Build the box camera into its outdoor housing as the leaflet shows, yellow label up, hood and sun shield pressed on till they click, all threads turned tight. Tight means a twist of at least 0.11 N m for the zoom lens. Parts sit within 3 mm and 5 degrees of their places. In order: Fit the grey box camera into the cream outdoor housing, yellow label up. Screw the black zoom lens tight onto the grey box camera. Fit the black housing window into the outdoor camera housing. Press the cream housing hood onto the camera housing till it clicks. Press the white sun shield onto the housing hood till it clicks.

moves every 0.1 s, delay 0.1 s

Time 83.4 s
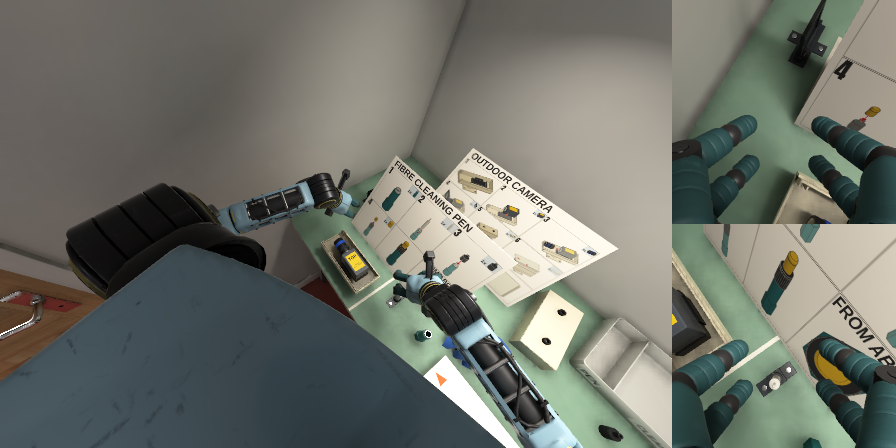C558 R554651299503586550600499497054t519465631i519535631m481535631r481465631e588608203 L509652362526586543587498451041t518529631i519471631m481471631r481529631e423601302 E539559

hold
hold
hold
hold
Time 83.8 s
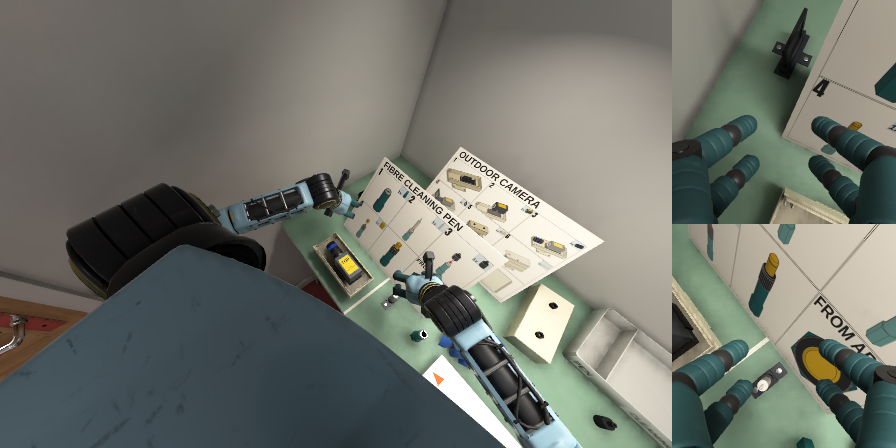C558 R554651299503586551600499497054t519465631i519535631m481535631r481465631e588608203 L508652362526586544587499451041t518529631i519471631m481471631r481529631e425601305 E539559

hold
hold
hold
hold
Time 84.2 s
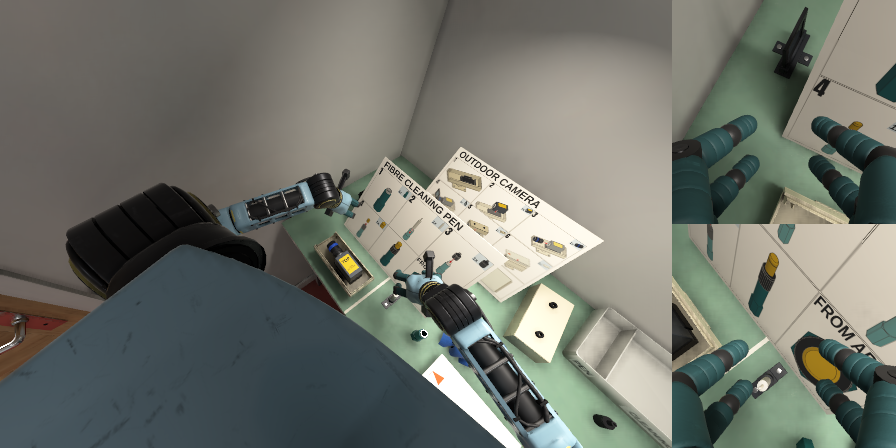C558 R555651300503586551600499497054t519465631i519535631m481535631r481465631e589608204 L509652363526586543587498451041t518529631i519471631m481471631r481529631e425602306 E539559

hold
L500493494501502507500t500495500i500505500m500505500r500495500
L502485491502504515500
L504472491501509523500i500505500r500495500
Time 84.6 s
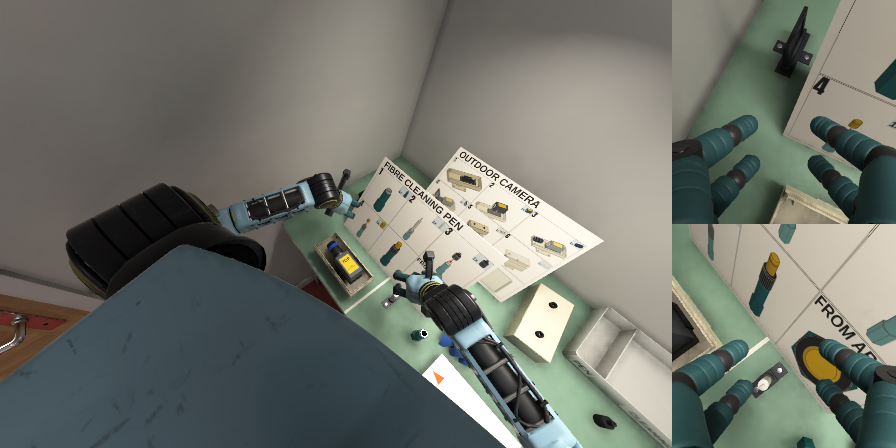C558 R555651300503586551600499497054t519465631i519535631m481535631r481465631e589608204 L509651362524587544586502450037t518527631i519473631m481473631r481527631e426601306 E539559

L505464495498514527500t500496500i500505500m500505500r500495500
L505465513491520521500t500495499i500508498m500507498r500492498
L504476532484524511500t500497500i500502500m500503500r500497500
L503498547482523498500t500493498i500512496m500511497r500488496
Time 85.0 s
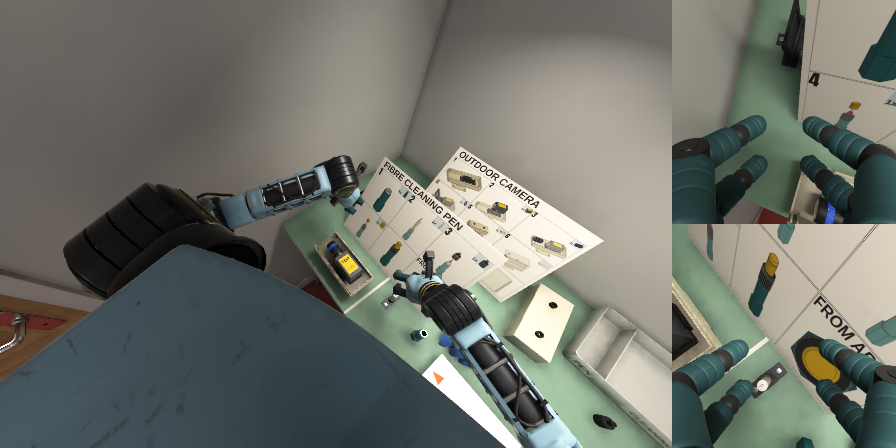C558 R555651300503586551600499497054t519465631i519535631m481535631r481465631e588608204 L510642361508591540576520439027t518522631i519479631m481478631r481522631e433601314 E539559

L502519552484520489500t500501501i500498501m500499501r500501501
L500535549490514483500
L499542543497509480500
L499544535504503480500i500497501
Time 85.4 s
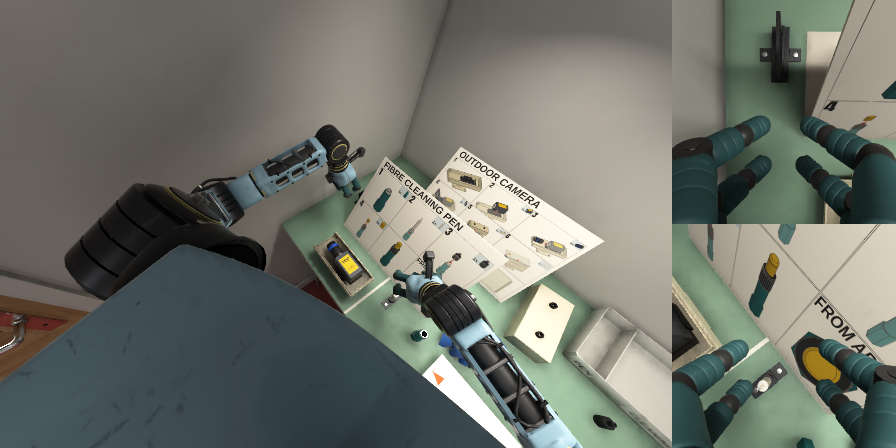C558 R555651300503586551600499497054t519465631i519535631m481535631r481465631e589608204 L511647378523596518559501419024t518521631i519481631m481481630r481519631e438598320 E539559

L500542530508500481500
L508532526508498486500r500501500
L516522524506498491500
L522511521
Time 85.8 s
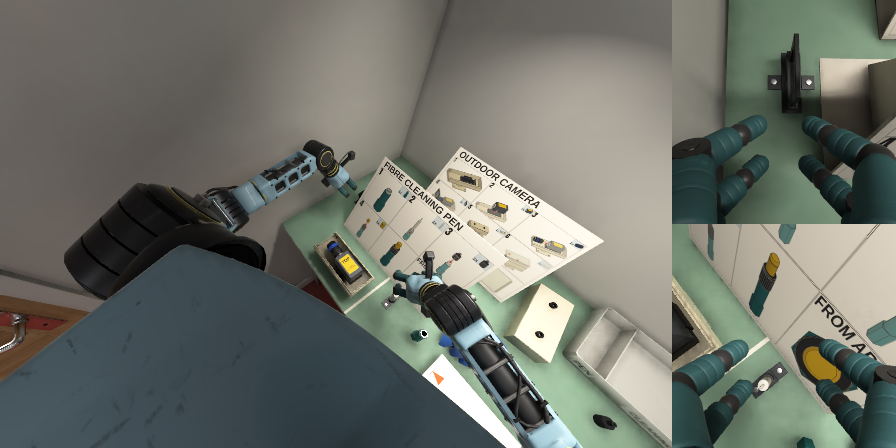C558 R555651300503586551600499497054t519465631i519535631m481535631r481465631e589608204 L513660389542588522557494418026t518521631i519479631m481479631r481521631e441601318 E539559

L525506518
L526503517
L526501516
L524500514
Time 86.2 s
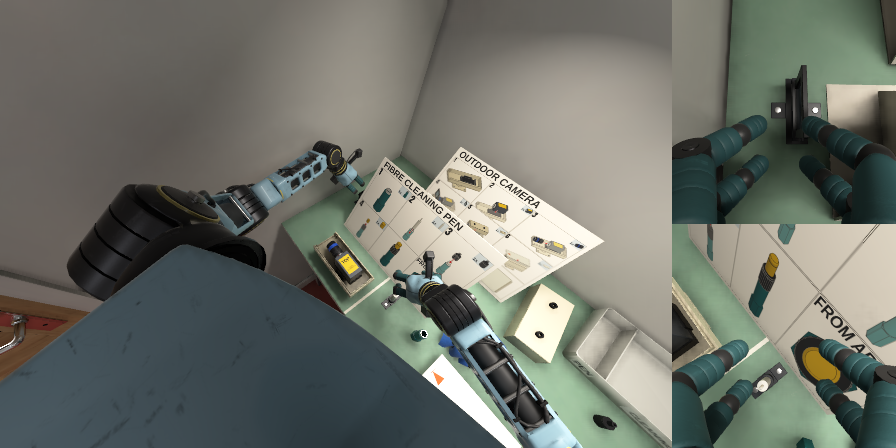C558 R554651300503586551600499497054t519465631i519535631m481535631r481465631e588608204 L521662396543587524558494418026t518521631i519479631m481479631r481521631e450601321 E539559

L520500512
L515500509
L511500506
hold
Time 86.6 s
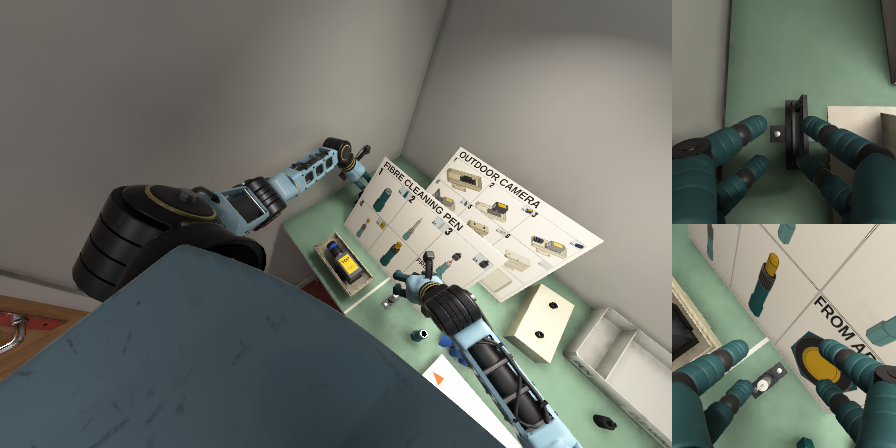C558 R554651300503586551600499497054t519465631i519535631m481535631r481465631e588608204 L527663400543587524558494418026t518521631i519479631m481479631r481521631e460599324 E539559

L503499500
hold
hold
hold
L504501494
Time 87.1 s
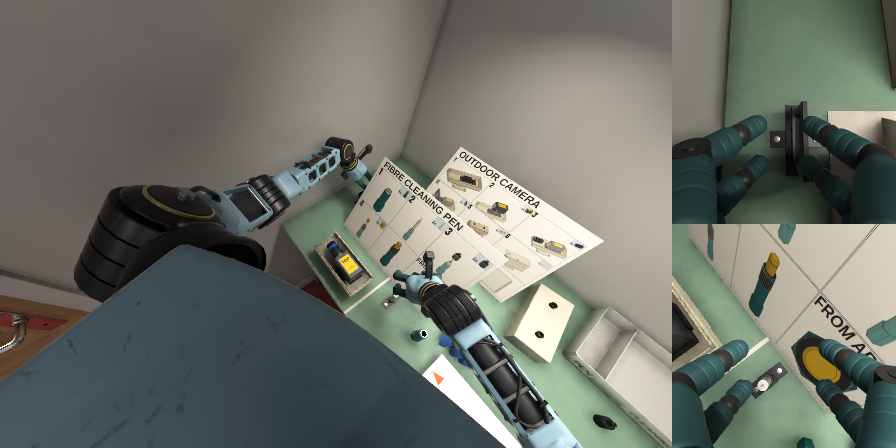C558 R554651300503586551600499497054t519465631i519535631m481535631r481465631e588608204 L529663401543587525558494419026t518521631i519479631m481479631r481521631e463598325 E539559

L507503489501499499500
L508507486
L505511487
L501516489500500500500
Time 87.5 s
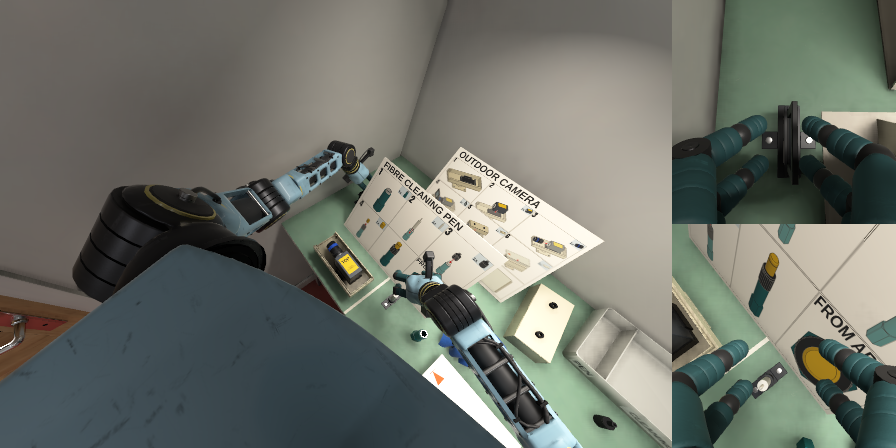C558 R554651300503586551600499497054t519465631i519535631m481535631r481465631e588608204 L531664398544586526558495419026t518521631i519479631m481479631r481521631e462599324 E539559

L497519490
L494519491
L493517492
L494512494
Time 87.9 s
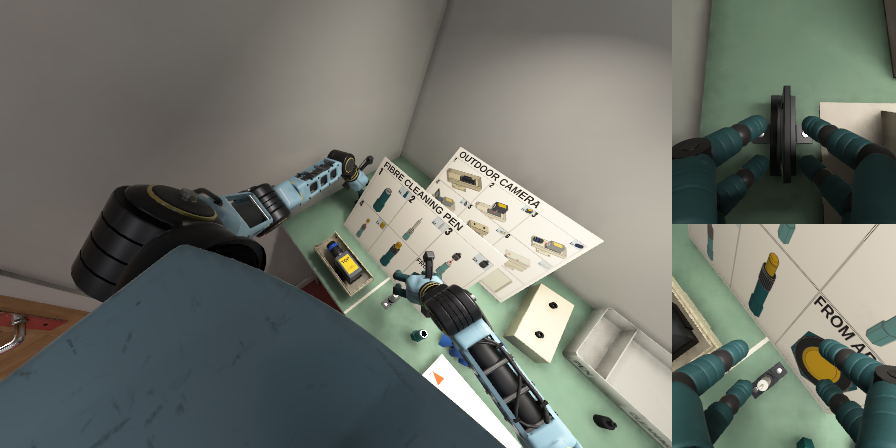C558 R554651300503586551600499497054t519465631i519535631m481535631r481465631e588608204 L530671395544586525558494419026t518521631i519479631m481479631r481521631e463601322 E539559

hold
L498503497
hold
hold
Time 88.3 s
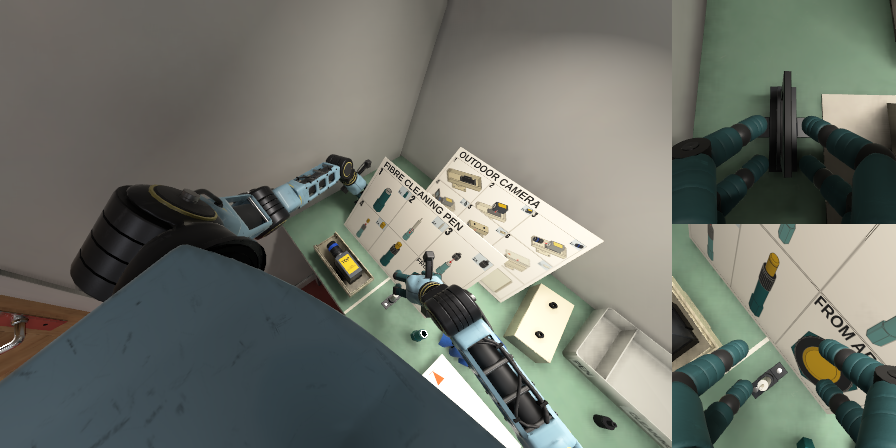C558 R554651300503586551600499497054t519465631i519535631m481535631r481465631e588608204 L529673395544586525558494419026t518521631i519479631m481479631r481521631e462602321 E539559

Lt500494500i500505500m500505500r500495500
hold
Lt500494500i500505500r500495500
Lt500494500i500506500m500505500r500495500
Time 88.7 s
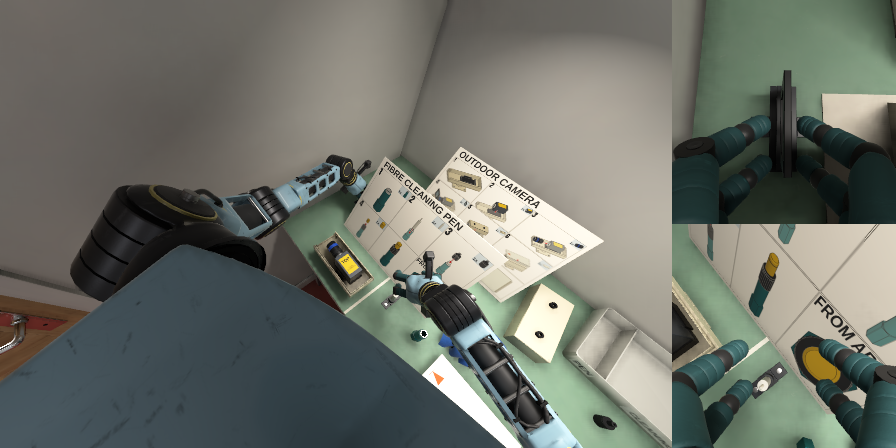C558 R554651300503586551600499497054t519465631i519535631m481535631r481465631e588608204 L529673394544586525558494419018t518516631i519483631m481483631r481517631e462602321 E539559

Lt500494500i500505500m500505500r500495500
Lt500494500i500505500r500495500
Lt500494500i500506500m500505500r500495500
Lt500494500i500505500m500505500r500495500
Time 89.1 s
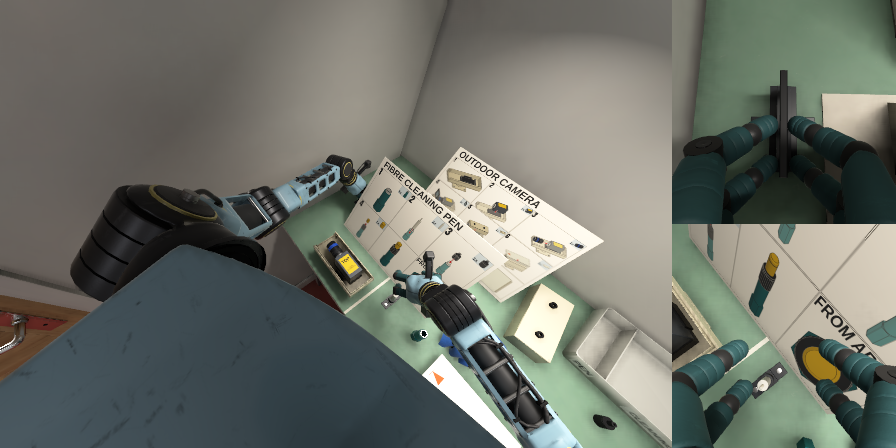C558 R554651300503586551600499497054t519465631i519535631m481535631r481465631e588608204 L529673394544586525558494419006t518510631i519488631m481488631r481512631e462602321 E539559

Lt501499500i500501500m500505500r500495500
Lm500499500r500494500
Lt500494498i500508497m500506498r500494498
Lt500487494i500517492m500515493r500486493
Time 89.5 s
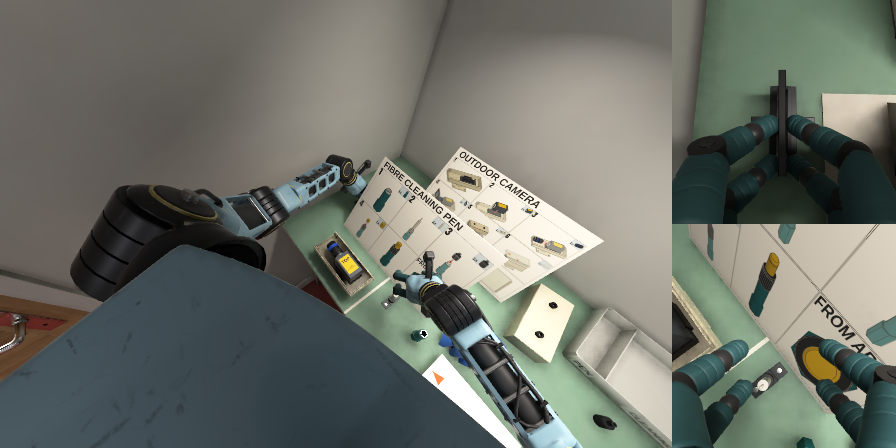C558 R554651300503586551600499497054t519465631i519535631m481535631r481465631e588608204 L529673395544586525558494419004t519509632i519488632m481489632r481509632e462602321 E539559

Lt500483491i500525486m500524487r500479487
Lt500483491i500527485m500525486r500478486
hold
Li500526486
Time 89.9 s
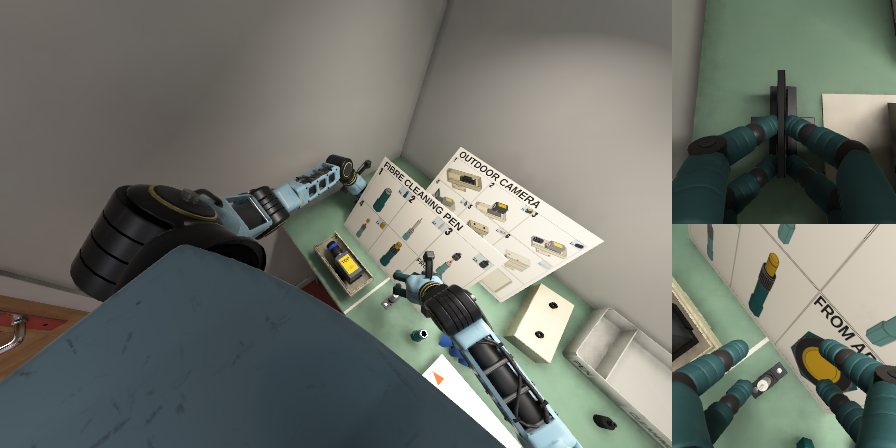C558 R554651300503586551600499497054t519465631i519535631m481535631r481465631e588608204 L529673394544586525558494419000t519506631i519490631m481491631r481507631e462602321 E539559

Lr500479488
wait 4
L500498498
hold
hold
hold
L500495499
L499491499499500499500
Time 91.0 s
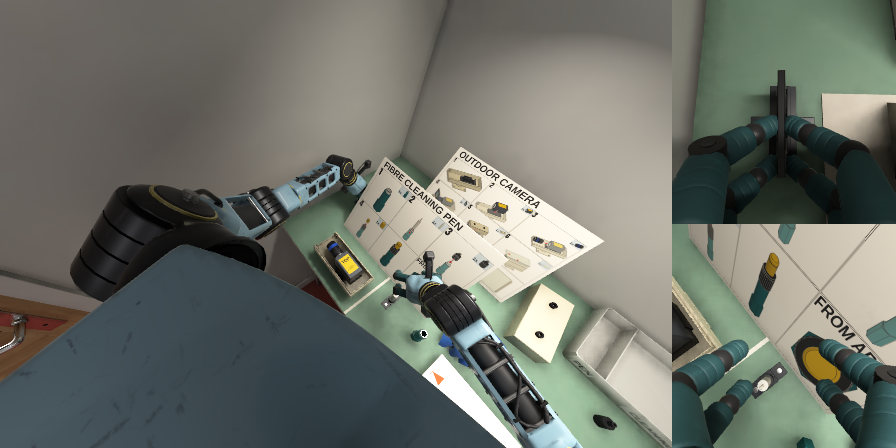C558 R554651300503586551600499497054t519465631i519535631m481535631r481465631e588608204 L529673394544586525558495419000t519506631i519490631m481491631r481507631e462602321 E539559

L499486500
L498483500498500499500
L496481504
L491481506500500500500
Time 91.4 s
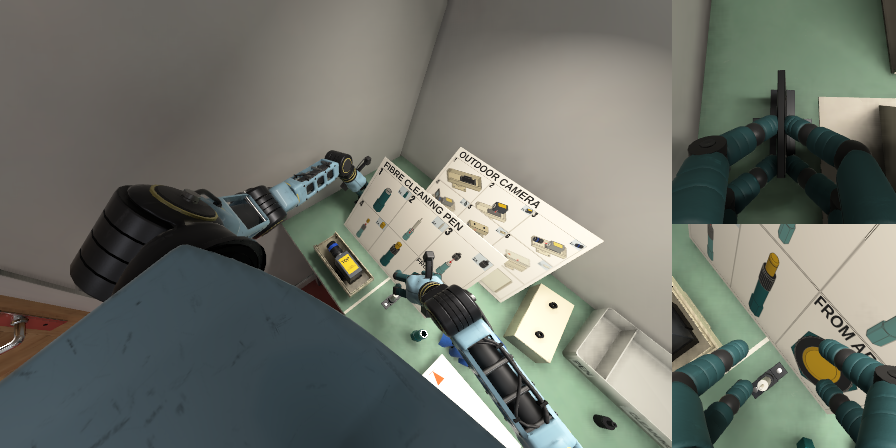C558 R554651300503586551600499497054t519465631i519535631m481535631r481465631e588608204 L528669395544586524558493419000t519506631i519490631m481491631r481507631e460602321 E539559

L484483505e483496504
L478486499502500501500
L473489491
L471492484
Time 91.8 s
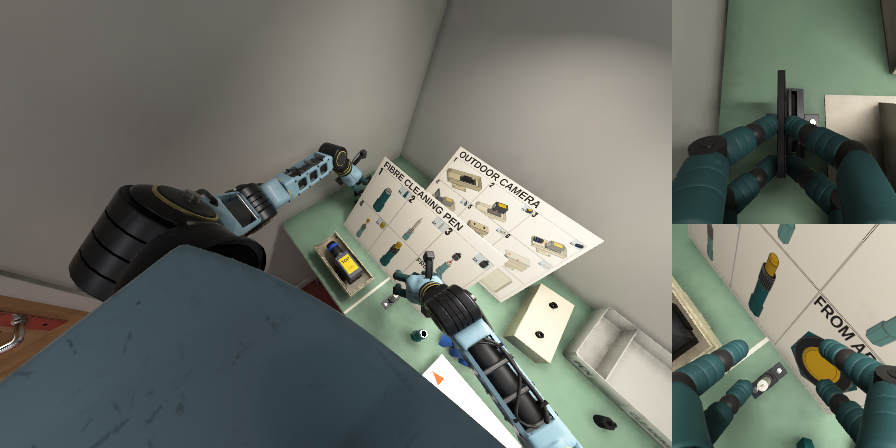C558 R554651300503586551600499497054t519465631i519535631m481535631r481465631e588608204 L524664396544586525558494419000t519506631i519490631m481491631r481507631e455601322 E539559

L470493479
L470491476
L474481473t499485492i501526486m501524486r501479488
L479470468
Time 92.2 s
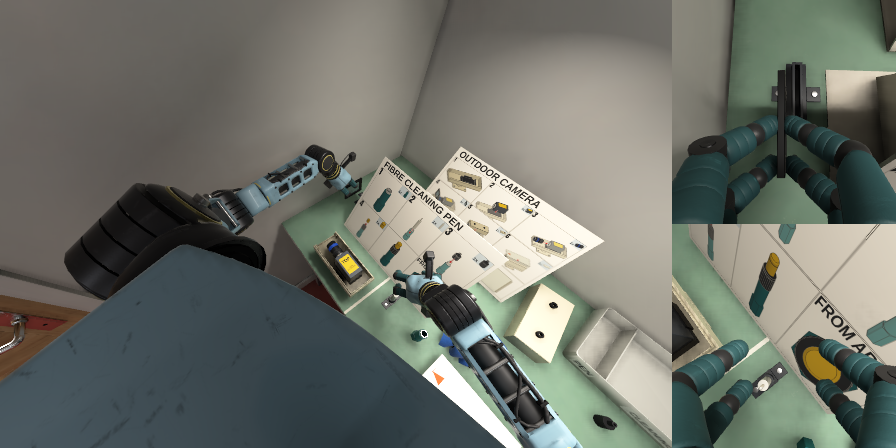C558 R554651300503586551600499497054t519465631i519535631m481535631r481465631e589608204 L513661390544586526558495419000t519506631i519490631m481491631r481507631e443602318 E539559

L481459462501500501500
L481452455
L479452448501501501500
L477457441501501501500
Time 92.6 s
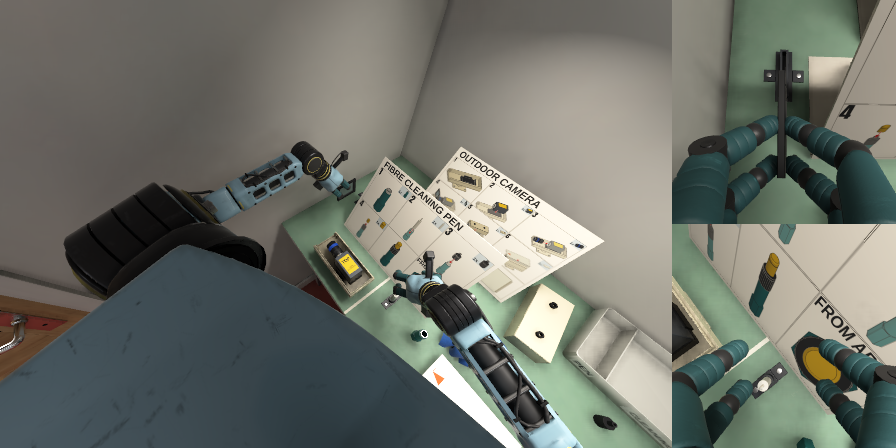C558 R555651300503586551600499497054t519465631i519535631m481535631r481465631e589608204 L507648378543586527559496419000t518506631i519490631m481491631r481507631e428598312 E539559

L475469434501501501500
L473484430501501502500
L473504430502501502500
L474520433
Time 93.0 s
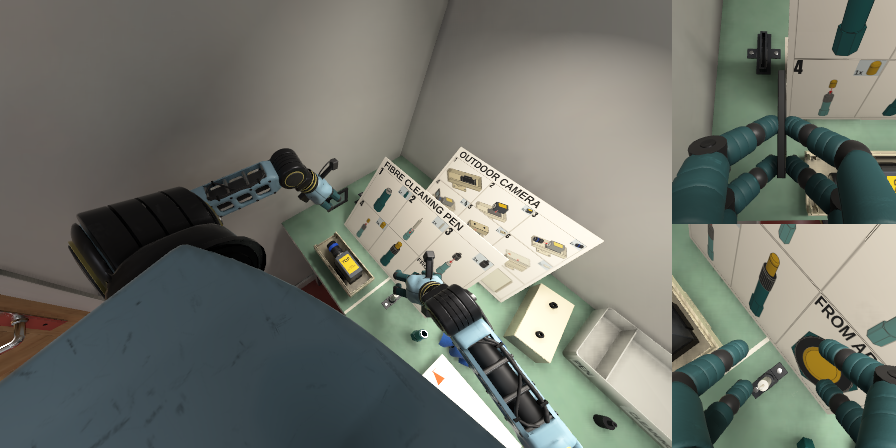C558 R555651300503586551600499497054t519465631i519535631m481535631r481465631e589608204 L499639360542586528558498419000t518506631i519490631m481491631r481507631e412592302 E539559

L477532443501500501500e480493448
L482536455501500501500e488495458
L489535472
L495530486500500501500
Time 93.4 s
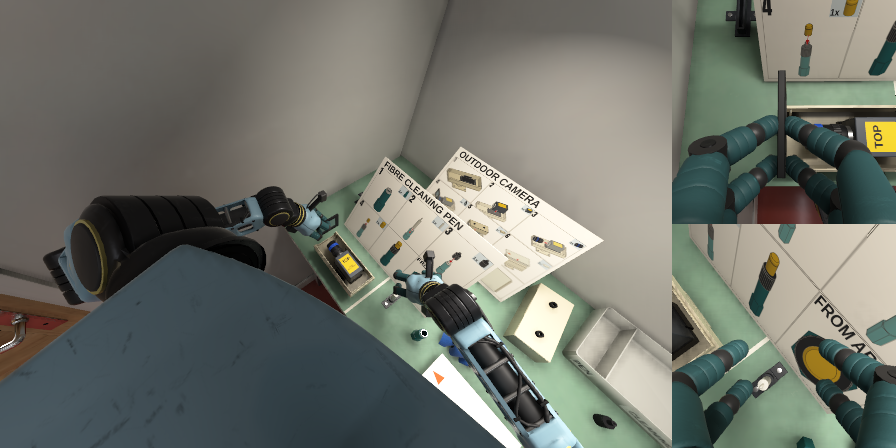C558 R555651300503586551600499497054t519465631i519535631m481535631r481465631e589608205 L491649339541586530558501418000t518506631i519490631m481491631r481507631e404589285 E539559

L498520495
hold
hold
hold
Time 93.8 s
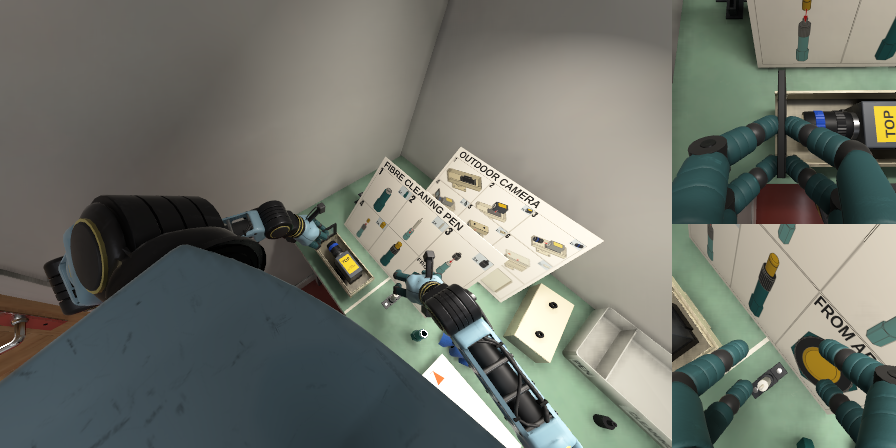C558 R555651300503586551600499497054t519465631i519535631m481535631r481465631e589608204 L490656337541586530558501418000t518506631i519490631m481491631r481507631e405590281 E539559

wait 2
L501500499
hold
L501502499500499500500
L500504498
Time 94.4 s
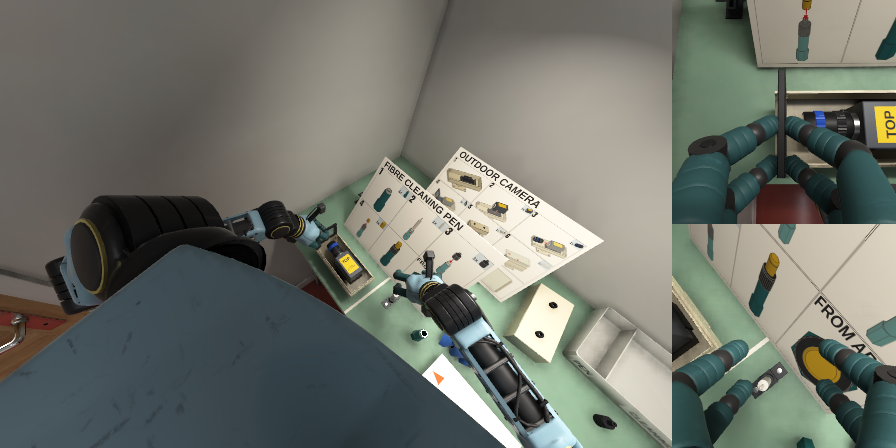C558 R555651300503586551600499497054t519465631i519535631m481535631r481465631e589608204 L490656337540586530558501418000t518506631i519490631m481491631r481507631e405591282 E539559

L500506498
L500507498
L500507498
L500507499
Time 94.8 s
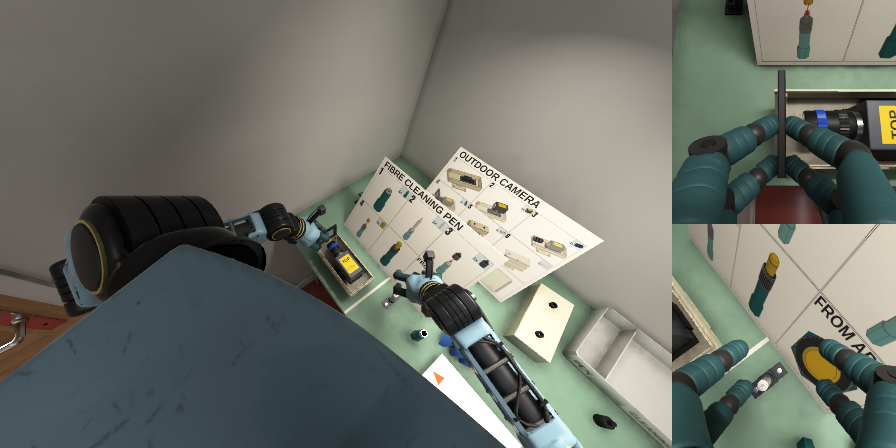C558 R555651300503586551600499497054t519465631i519535631m481535631r481465631e589608204 L491658337540587530558501419000t518506631i519490631m481491631r481507631e406592281 E539559

L500507499
L500507498
L500506498
L500507498
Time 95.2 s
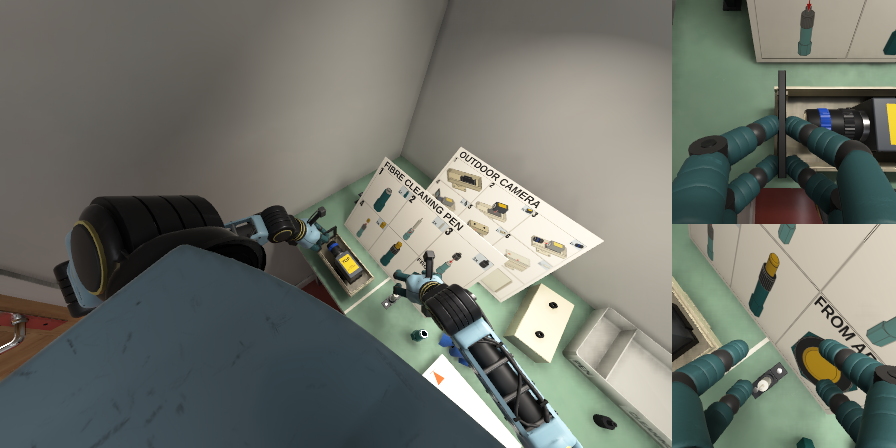C558 R555651300503586551600499497054t519465631i519535631m481535631r481465631e589608204 L490660337540586530558501419000t518506631i519490631m481491631r481507631e406592281 E539559

L500507498
L500506498
L500504498
hold
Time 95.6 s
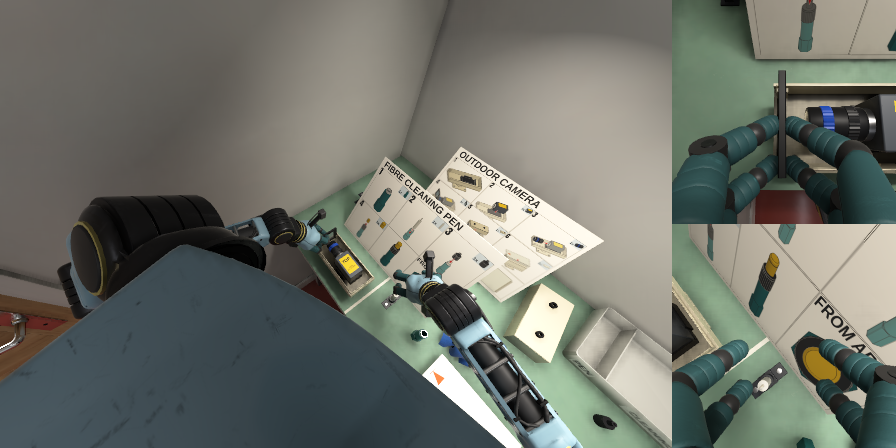C558 R555651300503586551600499497054t519465631i519535631m481535631r481465631e589608204 L490663337540586530558501419000t518506631i519490631m481491631r481507631e407593280 E539559

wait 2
Lt500489495i500520490m500519490r500484492
Lt500496498i500507497m500507497r500494497
Lt500501500i500499500m500499500r500501500
Lt500503500i500497500m500497500r500503500
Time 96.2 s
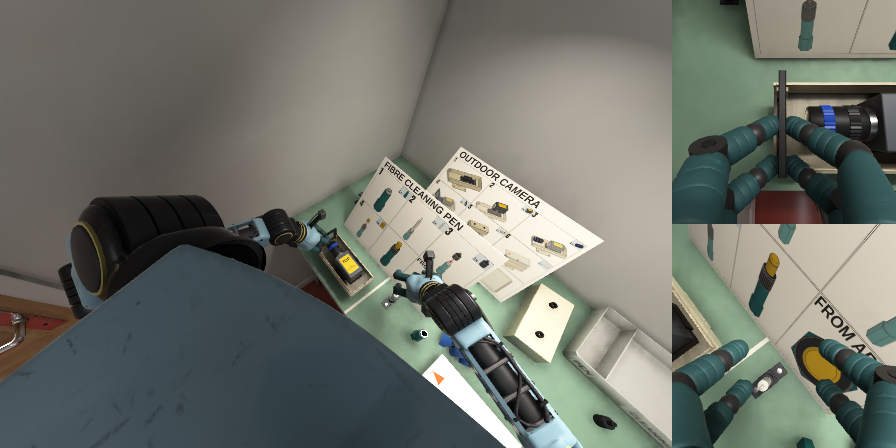C558 R555651300503586551600499497054t519465631i519535631m481535631r481465631e589608204 L490663337540586530558501419001t518507631i519490631m481490631r481507631e407594280 E539559

Lt500504500i500495500m500495500r500505500
Lt500510499i500491499m500491499r500509499
Lt500508500i500494500m500492500r500507500
Li500497500m500497500
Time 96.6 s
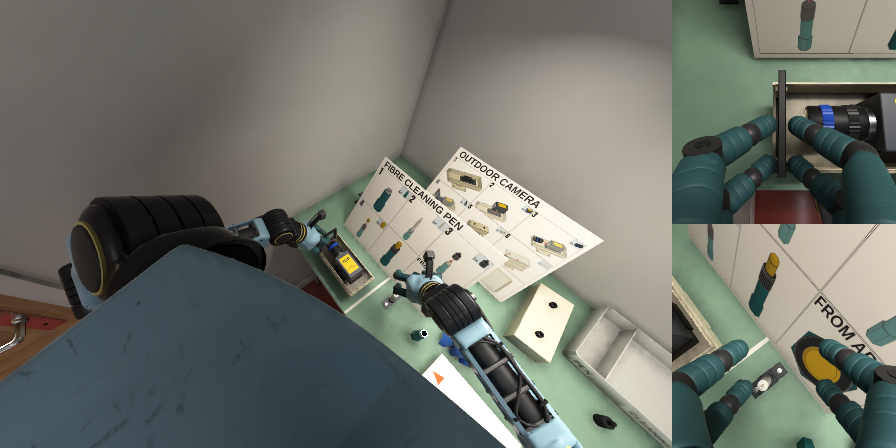C558 R555651300503586551600499497054t519465631i519535631m481535631r481465631e589608205 L490663337540587530558501419011t518512631i519485631m481485631r481512631e407594280 E539559

L500499499t500501500m500501500
Li500501500
hold
hold
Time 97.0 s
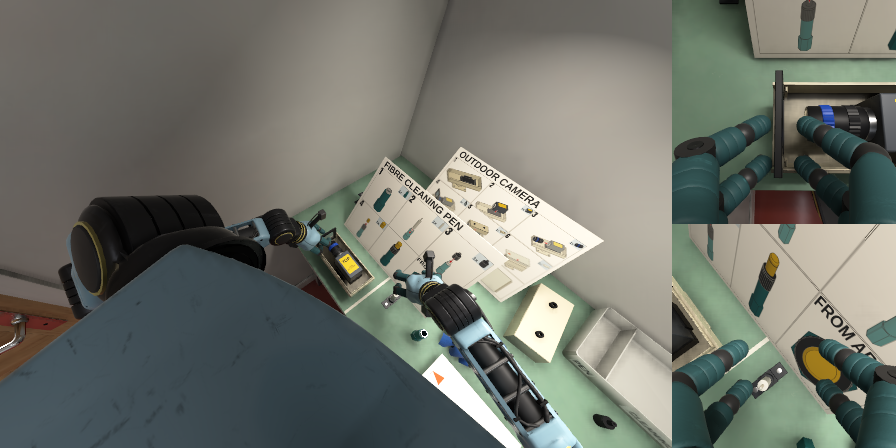C558 R555651300503586551600499497054t519465631i519535631m481535631r481465631e589608204 L490663337540587530558501419019t518517631i519482631m481482631r481517631e407594280 E539559

hold
hold
hold
hold
